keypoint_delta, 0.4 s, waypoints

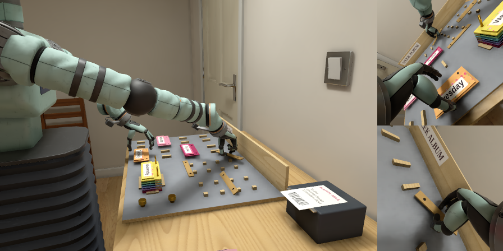R 136 368 889, 6 100 -3, 81 -3 58, 6, tips 15 25 90, 15 51 92, 5 36 58. L -202 338 931, 0 100 0, -98 0 -19, 67, tips 13 1 104, 18 -79 105, 4 -79 105. Base. Camera 392, -1 27 96, 100 4 0

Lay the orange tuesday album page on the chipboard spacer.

R492416493504500503494500495t500505498i501494498m500500497 L500500500504500501495500499t500500500i500500500m500500500 B500500500
